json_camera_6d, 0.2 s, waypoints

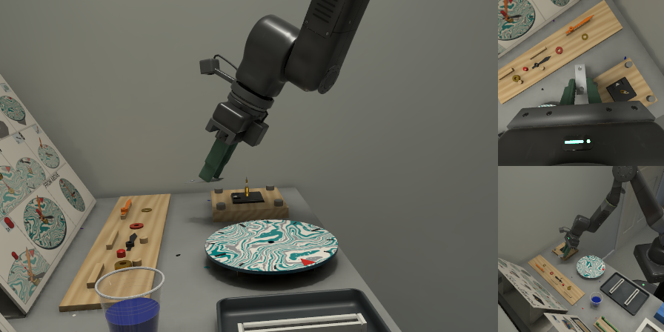R -61 9 776, -46 82 33, 35 -17 92, 21. Camera 275, -3 -97 -23
{"arm": {"position": [-0.061, 0.009, 0.776], "rotation": [-0.816, -0.539, 0.210, 0.352, -0.174, 0.920], "gripper": 0.021}}

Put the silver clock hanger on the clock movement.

{"arm": {"position": [-0.034, -0.003, 0.820], "rotation": [-0.838, -0.546, -0.002, 0.120, -0.188, 0.975], "gripper": 0.000}}
